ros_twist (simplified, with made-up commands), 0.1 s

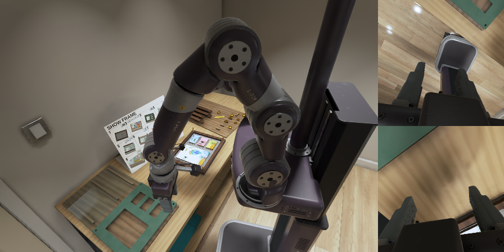R 468 -13 86, 0 0 -100, 77 -64 0, 85. L 316 268 319, 1 0 -100, 11 -99 0, 50. Base. Camera 110 585 870, 28 -75 -60, -96 -28 -9

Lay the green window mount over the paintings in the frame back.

right_twist: {linear: {x: 0.000, y: 0.000, z: 0.000}, angular: {x: 0.00, y: 0.00, z: 0.00}}
right_gripper: {position: 0.085}
left_twist: {linear: {x: 0.000, y: 0.000, z: 0.000}, angular: {x: 0.00, y: 0.00, z: 0.00}}
left_gripper: {position: 0.050}
cmd_vel: {linear: {x: 0.067, y: 0.143}, angular: {z: 0.01}}
